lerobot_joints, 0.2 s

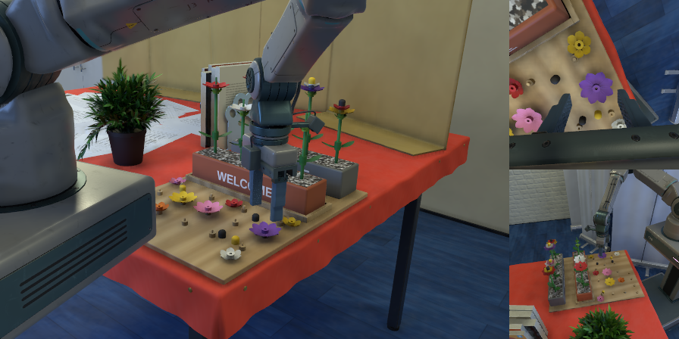R joints -104 -67 -119 124 -84 54 77, 423 -183 70, 0 0 -100, -61 -79 0, 62. Torso joints 562. Base. Camera -351 -485 442, 86 37 -34, 40 -91 4
{"j1.pos": -104.0, "j2.pos": -66.9, "j3.pos": -118.7, "j4.pos": 123.7, "j5.pos": -84.2, "j6.pos": 54.0, "j7.pos": 77.4, "grip.pos": 57, "t1.pos": 562.2, "forward.pos": 0.0, "left.pos": 0.0, "turn_left.pos": 0.0}

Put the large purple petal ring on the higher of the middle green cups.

{"j1.pos": -103.8, "j2.pos": -67.1, "j3.pos": -119.2, "j4.pos": 123.9, "j5.pos": -84.9, "j6.pos": 53.8, "j7.pos": 77.5, "grip.pos": 57, "t1.pos": 562.2, "forward.pos": -0.2, "left.pos": 0.0, "turn_left.pos": 0.0}
